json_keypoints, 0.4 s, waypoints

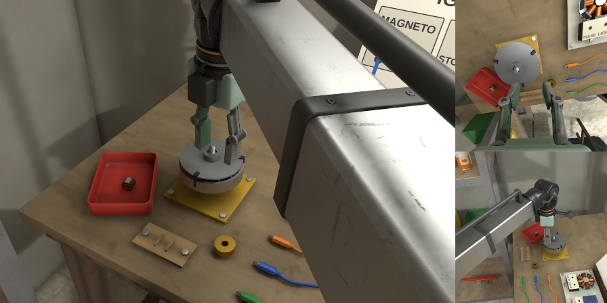R 546 -608 130, 0 0 -100, -97 24 0, 44. Base. Camera 363 -194 481, 29 -72 -62, -91 -41 5
{"arm": {"points": [546.1, -607.9, 250.1, 576.9, -615.1, 130.0, 515.2, -600.1, 130.1]}, "base": [0.0, 0.0, 0.000]}

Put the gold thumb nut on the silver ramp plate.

{"arm": {"points": [494.7, -534.5, 186.8, 526.1, -523.8, 66.8, 463.2, -545.3, 66.8]}}
